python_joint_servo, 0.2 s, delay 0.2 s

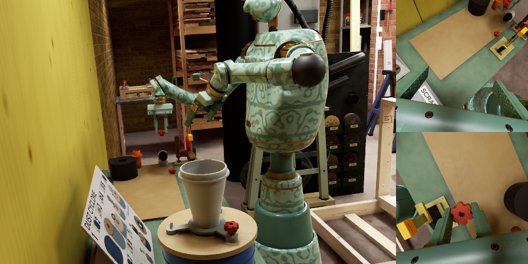R joints 41 12 -20 88 95 -142 7, 507 -153 1038, 5 28 -96, 97 -23 -1, 32. L joints 85 77 -88 135 96 -60 25, 391 213 1153, 38 -47 -80, -78 -62 -1, 110. Torso joints 462. Base. Camera 602 1519 1436, -15 -96 -24, -98 17 -6
right.servo_j([0.712, 0.215, -0.353, 1.535, 1.664, -2.480, 0.124])
right.gripper.move(0.032)
left.servo_j([1.492, 1.344, -1.529, 2.358, 1.673, -1.046, 0.434])
left.gripper.move(0.110)
torso.move(0.462)
base.move(0.000, 0.000, 0.000)

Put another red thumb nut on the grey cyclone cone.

right.gripper.move(0.027)
base.move(-0.008, 0.053, 0.000)
